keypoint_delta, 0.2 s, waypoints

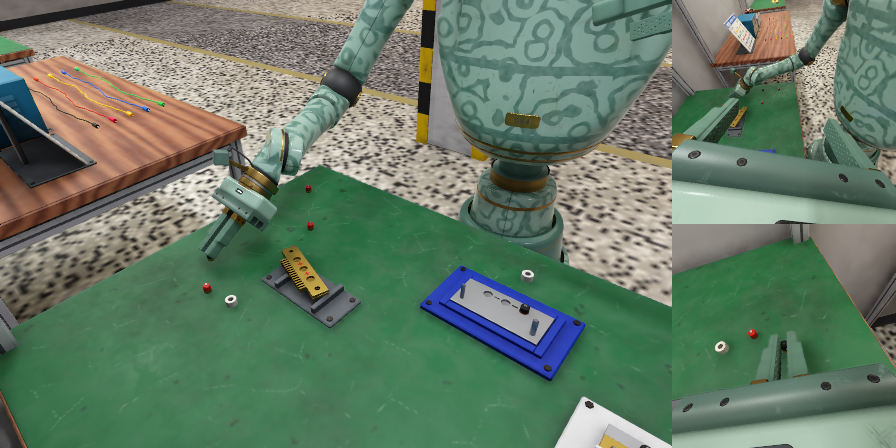R -242 452 585, -61 55 -58, -69 0 72, 9. L 309 115 516, -68 40 62, 73 30 61, 110. Camera 489, -4 58 82, 100 6 0

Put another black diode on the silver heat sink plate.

R511471497495501506507501493 L500500500
